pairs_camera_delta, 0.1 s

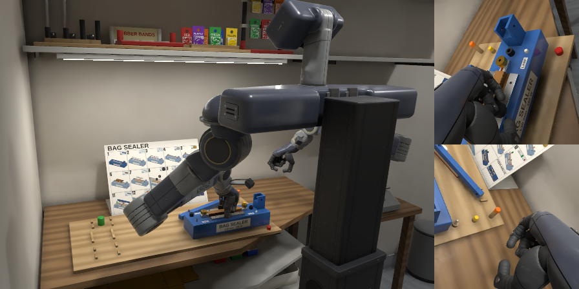R 265 118 1503, -4 97 25, -88 -15 44, 10, tips 17 30 107, 18 65 108, 7 44 74, -10 40 66, -22 39 60. L 50 261 1312, -3 97 25, -34 22 -91, 17, tips 17 -25 106, 17 -70 108, 6 -43 74, -10 -41 66, -21 -39 60. Base. Camera 657, 3 -97 -25

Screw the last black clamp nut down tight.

R: position x=-1 y=+0 z=+0 grip=+1 thumb thumb_x=+0 thumb_y=-1 thumb_z=+0 index index_x=+0 index_y=+0 index_z=+0 middle middle_x=+0 middle_y=+0 middle_z=+0 ring ring_x=+0 ring_y=+0 ring_z=+0 little little_x=+0 little_y=+0 little_z=+0 | L: position x=+1 y=-5 z=+22 rotation rx=+0.0 ry=+0.1 rz=+0.0 grip=-1 thumb thumb_x=+0 thumb_y=+0 thumb_z=+0 index index_x=+0 index_y=+4 index_z=-1 middle middle_x=+0 middle_y=+0 middle_z=+0 ring ring_x=+0 ring_y=+0 ring_z=+0 little little_x=+1 little_y=+0 little_z=+0 | base forward=+0 left=+0 turn_left=+0.0
